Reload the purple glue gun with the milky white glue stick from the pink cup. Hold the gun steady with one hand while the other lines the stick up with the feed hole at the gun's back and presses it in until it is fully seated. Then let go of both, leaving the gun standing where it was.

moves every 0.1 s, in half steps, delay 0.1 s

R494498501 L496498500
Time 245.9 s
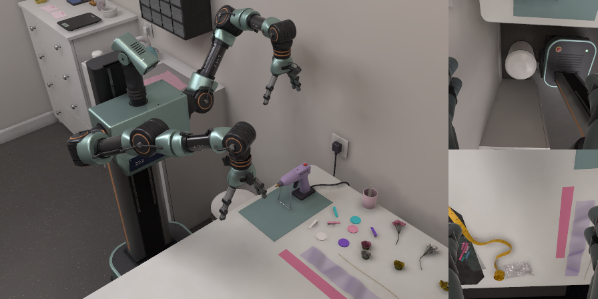C537 R498747518500600500578500562126t500425646i512574647m488574647e430710555 L536726637500600500421500438126t500575645i512426647m488426647e492682703

R494496501 L496496500
R496490500e502496499 L498488501e501490497
R496482500e500484500 L498480501e503482498
R497472502e500472500 L498470501e503472498
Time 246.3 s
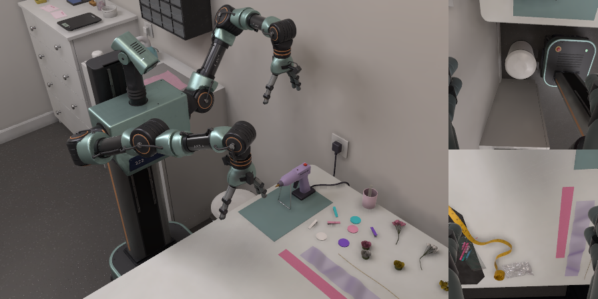C537 R498746518500600500578500562126t500425646i512574647m488574647e430710555 L536725637499600500421500438126t500575645i512426647m488426647e492681702

R495464503e500468500 L496464500e501464497
R495456503e501466497 L496456500e500458496
R496448500e505476493 L496448500e497452495
R496444500e508482490 L496440500e496448493
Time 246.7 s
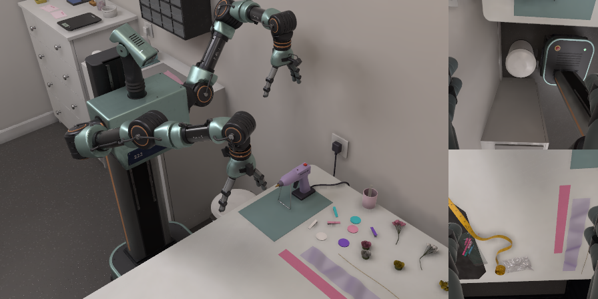C537 R497738519500600500578500562126t500425646i512574647m488574647e430703555 L536717637499600500421500438126t500575645i512426647m488426647e492674702

R496446500e503470494 L497444499e499448494
R494450501e502458499 L497450499e500452496
R494452501e500452500 L497452502e503454498
R497448502e500454500 L497450502e501452497
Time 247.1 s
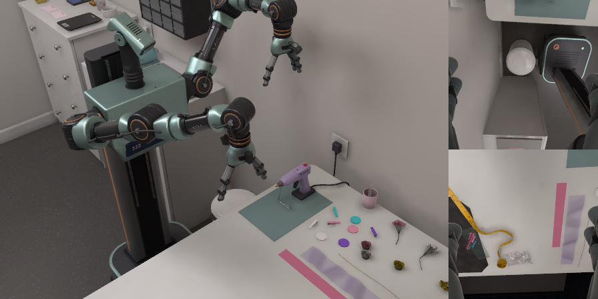C537 R497727518500600500578500562126t500425646i512574647m488574647e431696554 L536706637500600500421500438126t500575645i512426647m488426647e492663702

R497450502e500454500 L497450502e501452497
R494450501e500454500 L496450500e500452496
R494454501e500454500 L496450500e501452497
R496452500e500454500 L497450499e501452497
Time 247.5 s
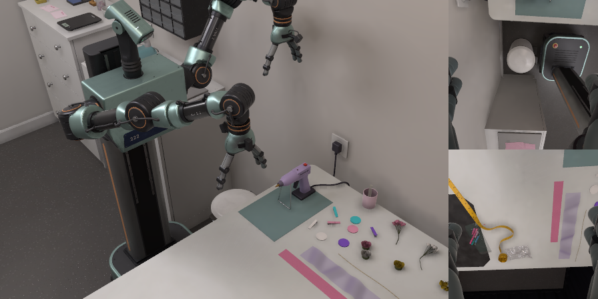C537 R497717518500600500578500562126t500425646i512574647m488574647e431686554 L536696637499600500421500438126t500575645i512426647m488426647e492653702

R497450502e500454500 L497450499e501452497
R495450503e500454500 L496450500e501452497
R494450501e500454500 L497450502e501452497
R494450501e500452500 L497450502e501452497
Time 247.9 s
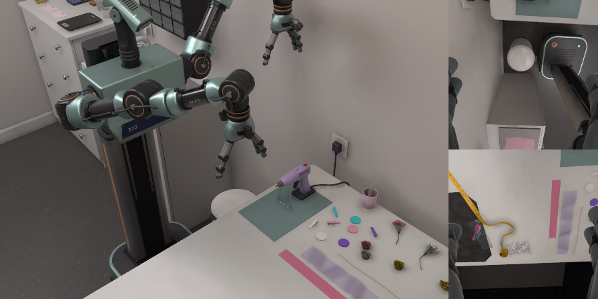C537 R498707518500600500578500562126t500425646i512574647m488574647e431676554 L536686637499600500421500438126t500575645i512426647m488426647e492644702

R496452500e500454500 L496452500e501452497
R496452500e500452500 L496450500e501452497
R494452501e500454500 L496448500e500452496
R494452501e500452500 L497452502e501454497
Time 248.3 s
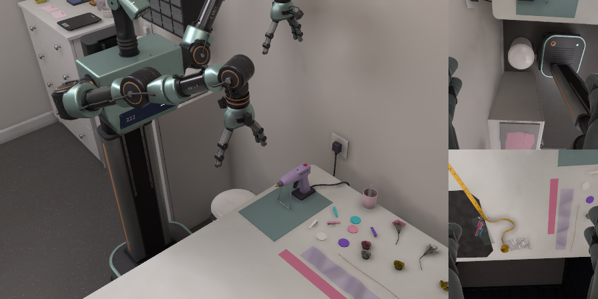C537 R498698518500600500578500562126t500425646i512574647m488574647e431666554 L536676637499600500421500438126t500575645i512426647m488426647e492634702

R494452501e500452500 L496452500e502452496
R494450501e500454500 L497450499e502452496
R495450503e500454500 L497448499e500450496
R494450501e500454500 L496448500e501452497
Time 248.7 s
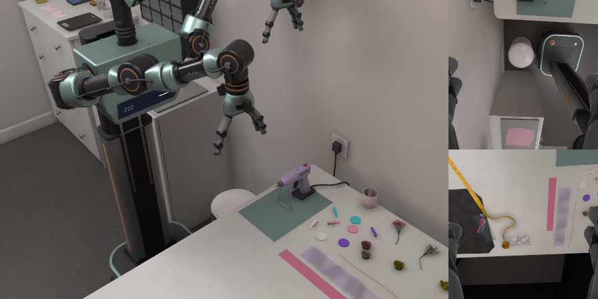C537 R498688518500600500578500562126t500425646i512574647m488574647e431656554 L536666637499600500421500438126t500575645i512426647m488426647e492624702

R494452501e500452500 L496452500e501454497
R494456501e498446501 L497454502e504456500
R495464503e495434507 L497464502e508460502
R495472503e495448507 L497470502e505468501
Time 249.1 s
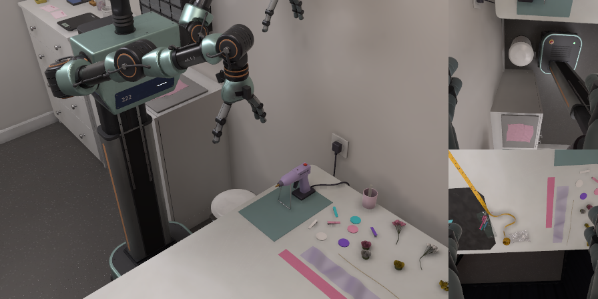C537 R498679518500600500578500562126t500425646i512574647m488574647e431645554 L536657637499600500421500438126t500575645i512426647m488426647e492614702

R495480503e499472503 L496480500e503478498
R494490501e499498498 L496488500
Re499504498
hold
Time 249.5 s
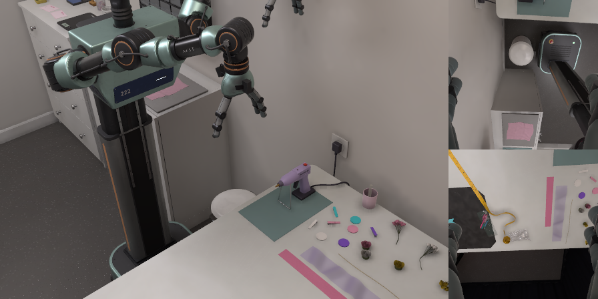C537 R498675518500600500578500562126t500425646i512574647m488574647e430638555 L536654638499600500421500438126t500575645i512426647m488426647e493610703

hold
hold
R499508498504506495500t500502500i500498500m500498500 L504518484498488504500t500497500i500503500m500503500
R508518493508510490500t500511500i500489500m500489500 L513540462494474510500t500489500i500511500m500511500
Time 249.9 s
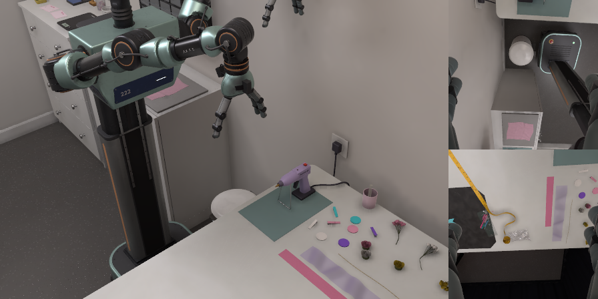C537 R498675518500600500578500562126t500425646i512574647m488574647e430638555 L536654637499600500422500438126t500575645i512426647m488426647e492610703

R516532484511516487500t500512500i500488500m500488500e509560467 L525568439493460516500t500488500i500512500m500512500
R520540479514522485500t500510499i500489499m500489499e509572464 L530582429492452518500t500490500i500511500m500511500
R519544477516524484500t500507499i500490499m500490499e504558467 L529594427493446520500t500492500i500511500m500511500
R517540481518524483500t500506500i500489500m500489500e499544470 L523596433493444520500t500494500i500511500m500511500
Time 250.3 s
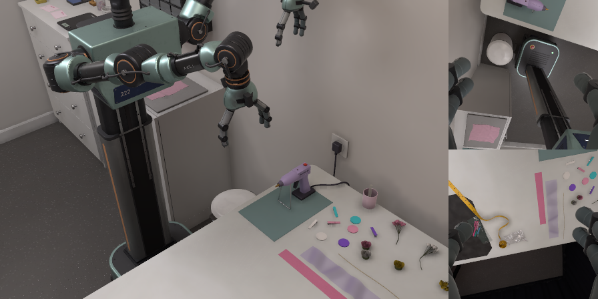C537 R502683515510599509585487550105t500438646i512560647m488560647e431647550 L542669625488599494444488418105t500562646i512440647m488440647e501611695

R512538484516524484500t500506500i500488500m500488500e498550473 L515594443494444522500t500494500i500511500m500511500
R507540484517526485500t500506500i500487500m500487500 L510594450496444521500t500494500i500511500m500511500
R504542484517526485500t500508500i500489500m500489500 L508596454498446520500t500493500i500511500m500511500
R503542482517524485500t500508500i500495500m500495500 L506598455499446522500t500492500i500511500m500511500
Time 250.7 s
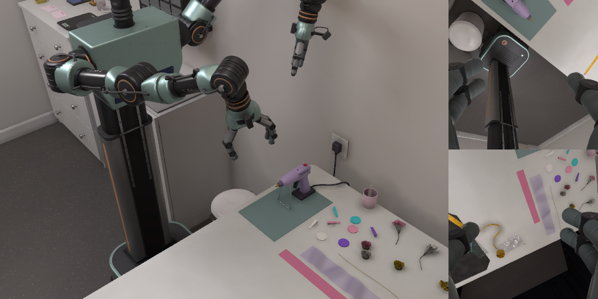C537 R506691511522596518591473532083t500445646i512545646m488545646e430658544 L546690612477596485483481403084t500554646i512453647m488453647e512615686

R501544481518524487500t500509500i500496500m500496500 L504600459500444523500t500492500i500505500m500505500
R500542484519526489500t500509500i500498500m500498500 L501598462500444523500t500491500i500505500m500505500
R495544484519526489500t500501500i500496500m500496500 L496598470501446522500t500491500i500504500m500504500
R492544486519526489500t500511499i500488499m500488499 L491600473501444522500t500491500
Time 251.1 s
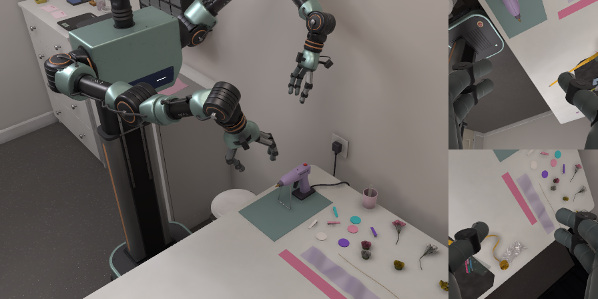C537 R508700507534591524592462511068t500456646i512541647m488541647e429671540 L547711603469591474525482405066t500544646i512461647m488461647e520622678

R489544485517526490500t500502500i500498500m500498500 L488596475501444522500t500495499i500508499m500508499
R487542486517526490500t500513498i500494499m500494499 L484594477501446522500i500501500m500501500
R484544488520526491500t500498500i500506500m500506500 L481592479500446523500t500499500i500499500m500499500
R481544488520526491500 L477588481499444522500
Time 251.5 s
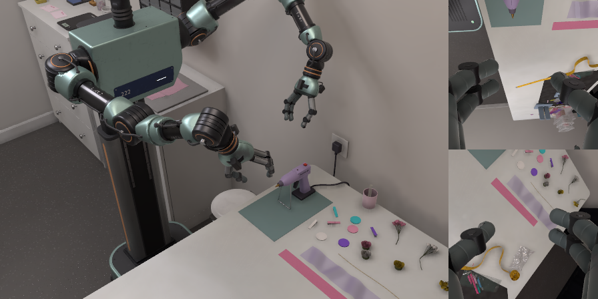C537 R507710504546584528589456489053t500464645i512534646m488534646e425686538 L545731598466587463562491422054t500538645i512466647m488466647e527630672

R478546490519526493500 L474582483496444521500
R477544493519526493500 L470574485495444519500
R472544496521526492500 L469562486492444518500
R470544497521524492500 L471548487492444514500
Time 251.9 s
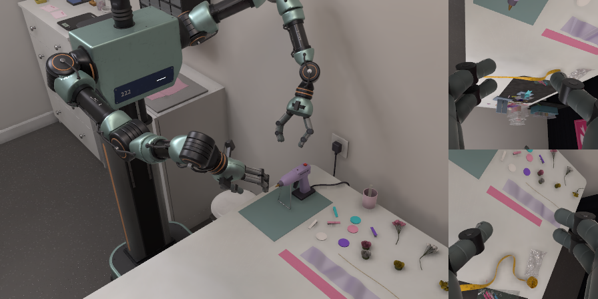C537 R504719502555578530582455466064t500459645i512540646m488540646e420699538 L540748593471580448588502453056t500537646i512464647m488464647e532639670

R471538498518522494500 L479528496493450508500
R472532500516518495500 L486516504494454506500
R476526502514516496500 L491506505496462505500
R481520504510512497500 L495504507499472503500
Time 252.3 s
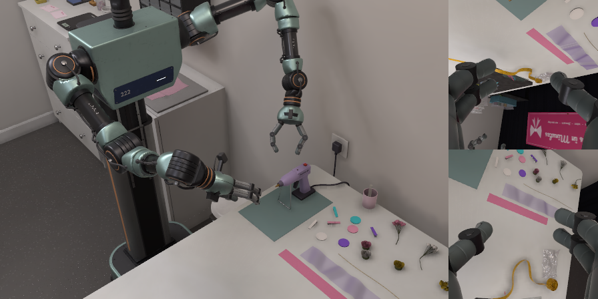C537 R498727501563572531574457449064t500459645i512540646m488540646e413711540 L537755592486576437599506486056t500537646i512464647m488464647e533645674

R488512503506508499500 L497500506501484502500
R488506500504504500500 L497496506501490502500
R489506502504504500500 L498496508502490503500
R490506503503504498500 L498496508502490503500
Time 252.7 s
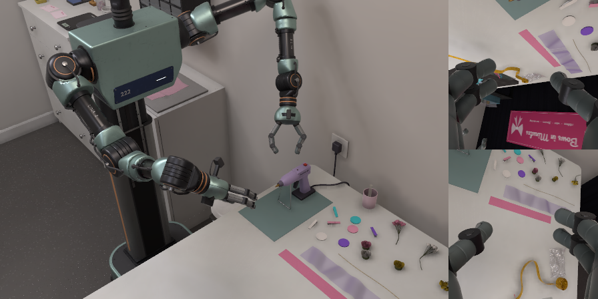C537 R496730502565570530571459443064t500459645i512540646m488540646e410716541 L537755593492577436600508498056t500537646i512464647m488464647e533647678

R490504503503504498500 L498496508501490502500
R489506502504504500500 L498496508501490502500
R489504502504504500500 L498498508501490502500
R489506502503504498500 L500496507501490502500
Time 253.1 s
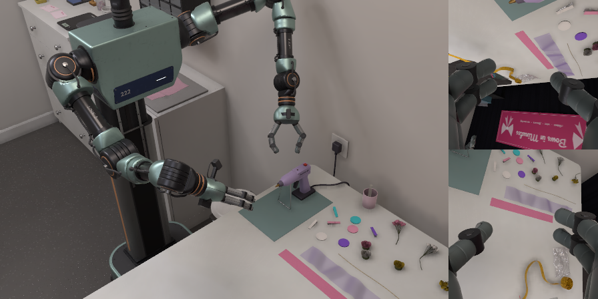C537 R495731502566569530569460440064t500459645i512540646m488540646e408718542 L537756594495577436599510505056t500537646i512464647m488464647e533648681

R490506503503504498500 L500494504499490503500
R490506503504504500500 L500496507501490502500
R486506504504506500500 L497498511502486503500e498512520
R481512507506508499500 L496498516505482509500e495518531
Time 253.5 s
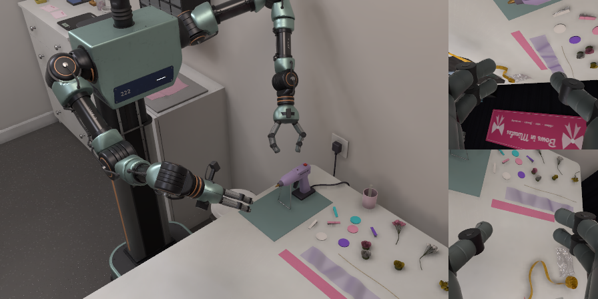C537 R494733503568567530567461436064t500459645i512540646m488540646e406720542 L537756595499577437599512512056t500537646i512464647m488464647e533649683

R477514509508508498500 L496498521504480511500e493524536
R477514509511510498500 L495498524505478513500e492526537
R477514509511510498500 L496498521507478512500e492522535
R470522515515514498500 L498500524508472518500e490532538
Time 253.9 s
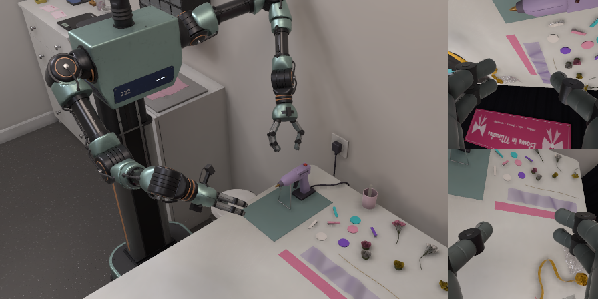C537 R490736504570565530562465430064t500459645i512540646m488540646e402725544 L537756599502579439595518527056t500537646i512464647m488464647e531654691

R457528521519518496500 L498502529510462529500e483550554
R445532532523520496500 L498502532509458539500e478562554
R444528539524518498500 L498502529508460542500e480558542
R442526543524518498500 L502502524507460544500e494518513
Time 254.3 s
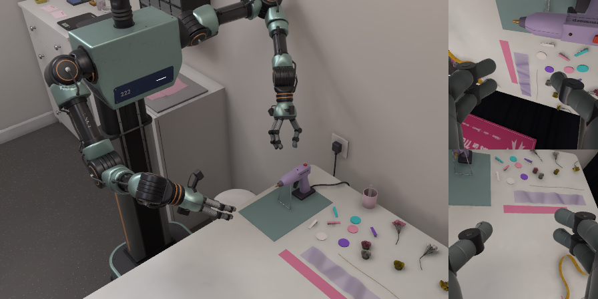C537 R481742509575559529552474418064t500459645i512540646m488540646e393734550 L538757604498583445578535551056t500537646i512464647m488464647e528665702

R446522543524516498500 L508502518506462545500
R451518543522514499500 L514502513505464544500
R459510538518510499500 L517504509505470536500
R466506536516508500500 L517504506505472532500
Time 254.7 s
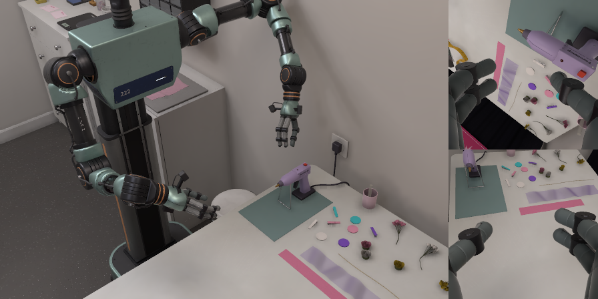C537 R471746518579554529542487410064t500459645i512540646m488540646e380743558 L540758607487583446549553570056t500537646i512464647m488464647e528664701

R470504532513506499500 L517504506504474530500
R475502529512504500500 L519504505503476529500
R477500525509502499500 L517504506503478526500
R480500521509502499500 L512502505504482519500
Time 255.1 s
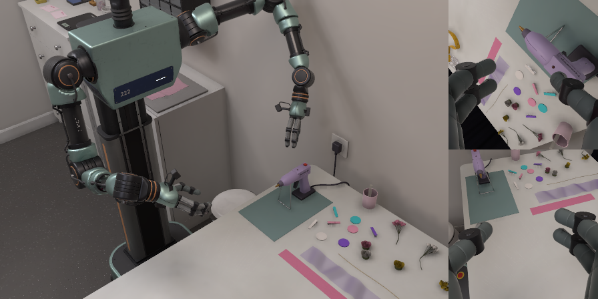C537 R466747524580552530538495408064t500459645i512540646m488540646e372746563 L544760608479581446524558578056t500537646i512464647m488464647e532655690

R482500517509502499500 L505498504
R486500515506502499500
hold
hold
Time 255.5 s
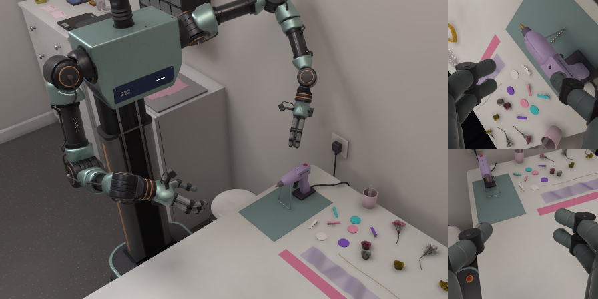C537 R463747528581550531536500407064t500459645i512540646m488540646e368747565 L546761609477581446516558580056t500537646i512464647m488464647e533654687

hold
hold
hold
hold
